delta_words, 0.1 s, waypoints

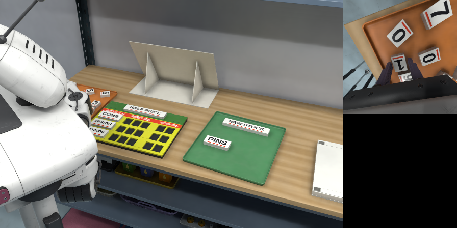R -594 895 1378, -1 100 1, 43 0 90, 42. Base. Camera 1801, -1 55 84, 100 1 0

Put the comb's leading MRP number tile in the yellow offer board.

R up 1 tipaway 0 close 19 B500499500
